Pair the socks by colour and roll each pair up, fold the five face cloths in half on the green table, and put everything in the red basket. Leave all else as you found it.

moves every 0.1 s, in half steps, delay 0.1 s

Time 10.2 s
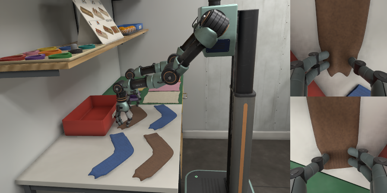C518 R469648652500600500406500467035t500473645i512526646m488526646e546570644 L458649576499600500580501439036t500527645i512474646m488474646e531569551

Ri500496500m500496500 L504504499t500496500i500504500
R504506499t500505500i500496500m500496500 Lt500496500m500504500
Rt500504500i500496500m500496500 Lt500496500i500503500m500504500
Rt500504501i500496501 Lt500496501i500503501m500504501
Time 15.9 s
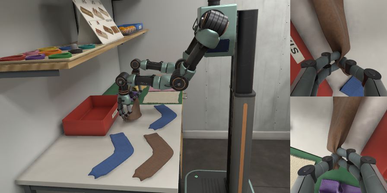C518 R473630651487599495407486466000t500492645i512505646m488505647e559580643 L461634576493599514578514439000t500509645i512495646m488496646e543578548

R516450499484498507500 L518440493528504503500
R516448501486498508500 L518440493528504503500
R516450499486498510500 L517440495530504503500
R514456499488498508500 L517448495526504505500
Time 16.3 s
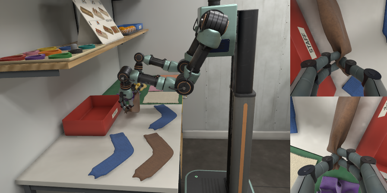C518 R476619651481597484409476467000t500492645i512505646m488505647e564582647 L465621575491594534576529442000t500509644i512495646m488496646e547582540

R511466498491498506500 L513458496520502504500
R508478499493500503500 L509474497512502500500
R506486499496500501500 L504484499508502499500
R502492500 L502492498
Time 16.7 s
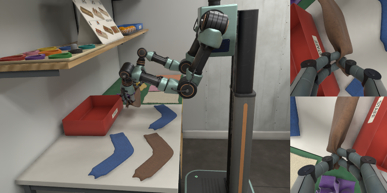C518 R478612651476594477410470468000t500492645i512505646m488505647e566583651 L467612574489587548574539445000t500509644i512495646m488496646e548584534

L502496498
hold
hold
hold
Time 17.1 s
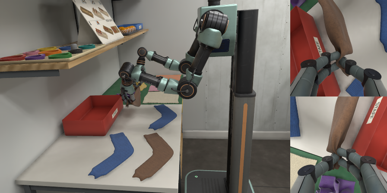C518 R478611651476594476410469468000t500492645i512505646m488505647e566583652 L467611574490586549574540446000t500509644i512495646m488496646e548584533

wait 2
B499501500
B497507500
B493515500
B489523500
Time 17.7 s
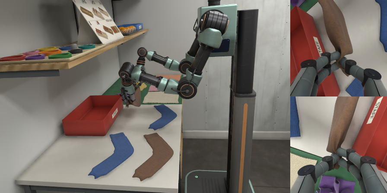C518 R478611650476594476410469468000t500492645i512505646m488505647e567583651 L467611574490587549574539446000t500509644i512495646m488496646e549584532

B485531501
B481538501
B478545501
B476550500
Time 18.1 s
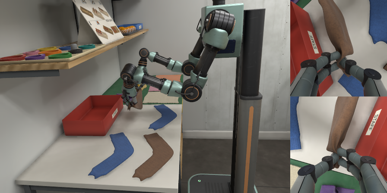C518 R482611636476594476410469468000t500492645i512505646m488505647e570583637 L471611560490587549574540446000t500509644i512495646m488496646e553584518

B474555500
B471560501
B470563501
B469563501
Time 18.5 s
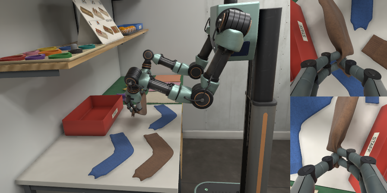C518 R489611612476594476410469468000t500492645i512505646m488505647e577583613 L478611536490587549574539446000t500509644i512495646m488496646e560584494

B469564501
B469564501
B470563501
B470561501
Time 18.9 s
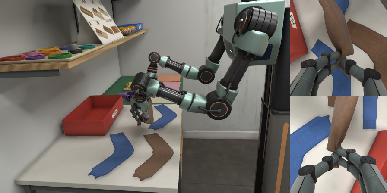C518 R498611582476594477411469467000t500492645i512505646m488505647e585583584 L487611506489586549574540446000t500509644i512495646m488496646e568584465

B473556501
B475551501
B478546501
B481539501
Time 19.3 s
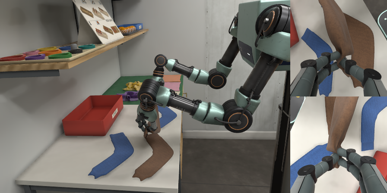C518 R505611555476594477411469467000t500492645i512505646m488505647e593583558 L495611479489586549574540446000t500509644i512495646m488496646e576584439

B485532500
B487526500
B491518500
B496509500
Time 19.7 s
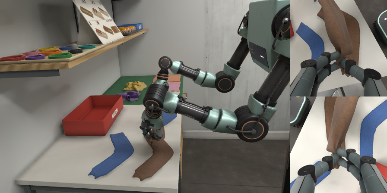C518 R510611540476594477411469467000t500492645i512505646m488505647e597583542 L499611464489586549575540446000t500509644i512495646m488496646e581584423

hold
hold
hold
hold
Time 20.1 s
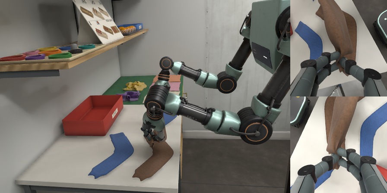C518 R510611538477594476411469467000t500492645i512505646m488505647e598583540 L500611462489586549575540446000t500509644i512495646m488496646e581584421

hold
hold
hold
hold
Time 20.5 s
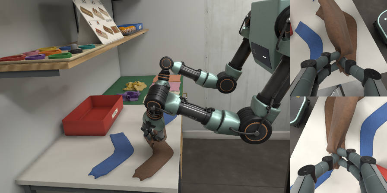C518 R510611538476594476411469467000t500492645i512505646m488505647e598583540 L500611461489586549575540446000t500509644i512495646m488496646e581584421

hold
hold
hold
hold
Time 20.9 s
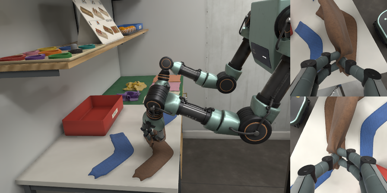C518 R510611538476594476411469467000t500492645i512505646m488505647e598583540 L500611462489586549575540446000t500509644i512495646m488496646e581584421

hold
R507502497 L507502497
R511508496 L509506495
R518516489 L516516491
R523522486 L523522486
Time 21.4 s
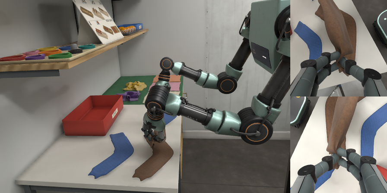C518 R511612538477594476411469467000t500492645i512505646m488505647e599583539 L501612461489587549575540446000t500509644i512495646m488496646e582584420

R527528485 L525528484
R525528484 L521530485498500502500
R519532485498502500500 L517534487
R514536488 L512536488
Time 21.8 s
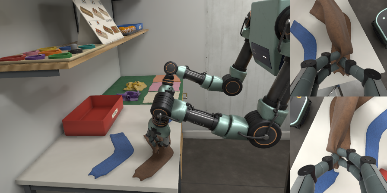C518 R516618534476594476411469467000t500492645i512505646m488505647e605586536 L505618458489587549574540446000t500509644i512495646m488496646e588586418

R505538493502502498500 L503536492494500499500
R494534497505502495500 L492534499489500496500
R480530500507502493500 L481530505487498496500
R471526503507500493500 L473526505487498496500
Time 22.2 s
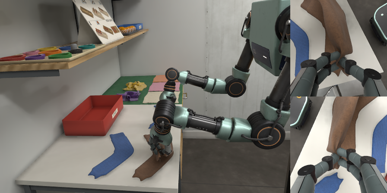C518 R517626533478595478410471468000t500492645i512505646m488505647e607587534 L505626457490589545575536444000t500509644i512495646m488496646e589587418

R469524505507500493500 L470524507487498496500
R469522505508502491500 L468522507487498496500
R473524503508502491500 L473522505487498496500
R473526503508502491500 L475526506485498495500
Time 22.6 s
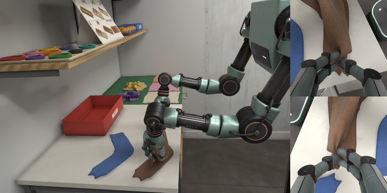C518 R510632534484597483408479467000t500492645i512505646m488505647e598583532 L499632458493593536577528443000t500509644i512495646m488496646e582584423

R477528504508500491500 L477530506483498495500
R477528504508500491500 L477530506481498495500
R477530502508500489500 L477530506481498495500
R477532502508502489500 L479530504481500495500
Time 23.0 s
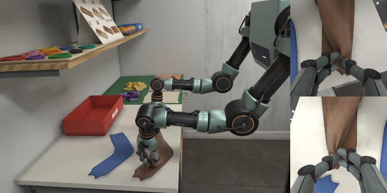C518 R505638535491599488407487467000t500492645i512505646m488505647e589579532 L493638459497597524579518441000t500509644i512495646m488496646e574579428

R482530501508502491500 L483528505483500495500
R487524502507500493500 L485524503485500495500
R492514501505500495500 L491516503488498498500
R496508501 L496508501
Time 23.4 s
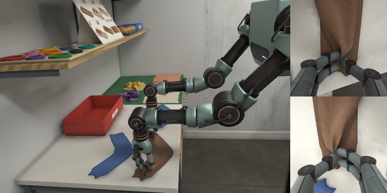C518 R500645535498600494406496467000t500492645i512505646m488505647e580572532 L489645460501599512579506439000t500509644i512495646m488496646e565572433

R500502500502500500500m500480489 L500502500498500500500
hold
hold
hold
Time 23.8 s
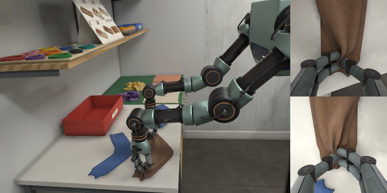C518 R499646536499600495406497467000t500492645i512505646m488505647e578571532 L488646460502600509580504440000t500509644i512495646m488496646e562570434

R502502500502500498500t500522487i500484491m500484491 L504502501496500501500t500480489i500515492m500514492
R502504498t500504495i500501497m500501497 L504504501493500503500t500498497i500498498m500497498
R502502498502500500500t500482500i500520500m500520500 L502502500494500501500t500518501i500479501m500477501
Rt500476501i500523501m500525501 Lt500526501i500477501m500477501
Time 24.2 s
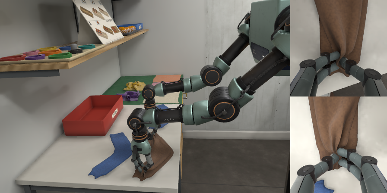C518 R499647536500600496406498467000t500492644i512507645m488507646e577570531 L488647460501600506580503439000t500509644i512493645m488494645e563570434

Rt500472501i500527501m500527501 Lt500528501i500474501m500473501
Rt500485500i500516500m500515500 Lt500514500i500485500m500484500
Rt500495500i500507500m500506500 Lt500504500m500491500
Lm500497500
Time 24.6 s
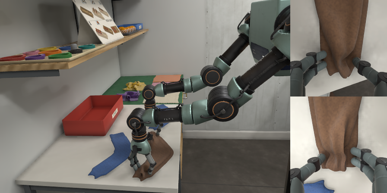C518 R499647536499600496406498467051t500465645i512533646m488533647e578570531 L488647460501600505580502440052t500536645i512467647m488467646e562569435

hold
Rm500499500
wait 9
R502490500500498500500 L504490499502498500500
R502482500498496500500 L504482499504496501500
R502470498496494501500 L503472496508494499500
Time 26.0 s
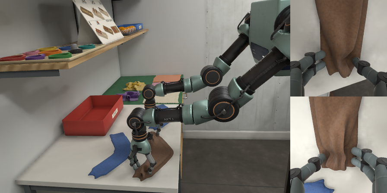C518 R499646536499600496406498466050t500466646i512533647m488533647e578570531 L488646460501600506580503440052t500535645i512466647m488466646e562570435

R504466499496490501500 L501464496510490500500
R504468501496480499500 L503468496508480499500
R504476501496472499500 L503474496508472499500
R502480500496468499500 L503482496506468501500
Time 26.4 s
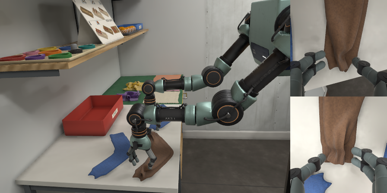C518 R500641536500600494409497458050t500466646i512533647m488533647e579571532 L488641459500599511585506447052t500535645i512466647m488466646e565572433

R504484499496464499500 L503484494506464501500
R504484499498462500500 L505486495504464501500
R504486499498462500500 L505486495504462501500
R504486499498464500500 L505488495504462501500
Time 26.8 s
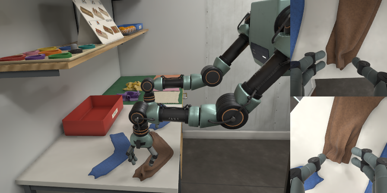C518 R500637535502600491425496434050t500466646i512533647m488533647e578571532 L488637458496599515596508474052t500535645i512466647m488466646e568575431

R506488499496464499500 L505490493506464501500
R506490499496464499500 L505490493506464503500
R506492499498464500500 L505490493504464503500
R505494497498470500500 L505492497504470501500
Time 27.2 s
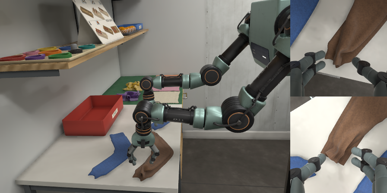C518 R501635535505599490445494417050t500466646i512533647m488533647e577570533 L489635457490598517600510501052t500535645i512466647m488466646e572578430

R505494497498478500500 L503496496502478500500
L503498496
hold
L502498500500500500500
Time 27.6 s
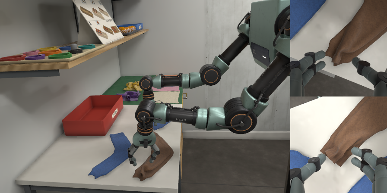C518 R501635535507599490456494410050t500466646i512533647m488533647e576569533 L489635457488598517598510514052t500535645i512466647m488466646e575579430

hold
R502498500
B506500500
B517499500
B530498500
B541498500
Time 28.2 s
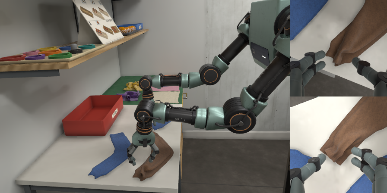C518 R499634535506599490456494410050t500466646i512533647m488533647e574569533 L487634457487598517598510514052t500535645i512466647m488466646e572579431

B549498500
B554498500
L502498498 B556497500
B556497499
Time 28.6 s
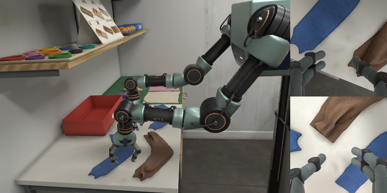C518 R479635540507599490456494410050t500466646i512533647m488533647e554569537 L467635461488598517599510514052t500535645i512466647m488466646e552579435

B551498499
B544498500
B536498500
B525499500
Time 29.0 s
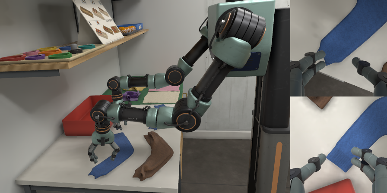C518 R457635545507599490456494410050t500466646i512533647m488533647e533569542 L445635466488598517599510514052t500535645i512466647m488466646e531579439

B513500500
hold
hold
hold
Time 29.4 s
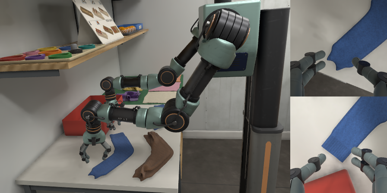C518 R450635546507599490456494410050t500466646i512533647m488533647e527570543 L438635467488598517599510514052t500535645i512466647m488466646e525579441

hold
hold
hold
hold
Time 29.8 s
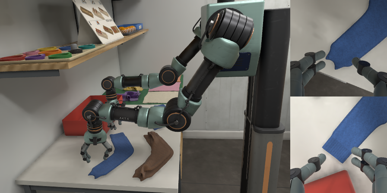C518 R451635546507599490456494410050t500466646i512533647m488533647e526569543 L439635467488598517599510514052t500535645i512466647m488466646e524579441

hold
hold
hold
R502502500500492500500t500505500i500495500m500495500 L500502500498492498500t500495500i500505500m500505500
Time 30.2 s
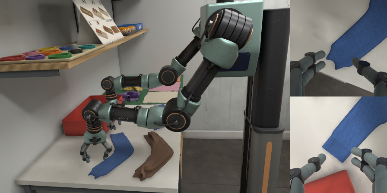C518 R451635546507599490456494410050t500466646i512533647m488533647e526569543 L439635467488598517599510514052t500535645i512466647m488466646e524579441

R502506500502484502500t500512500i500488500m500488500 L500506500499484496500t500488500i500512500m500512500
R502510498503476505500t500512500i500488500m500488500 L502510500497476493500i500512500
R503512496503468505500t500504499i500497499m500496499 L504512499497470493500t500498500i500501500m500501500
R505512497503464505500t500512496i500491497m500490497 L504512499497466493500t500493499i500506499m500506499
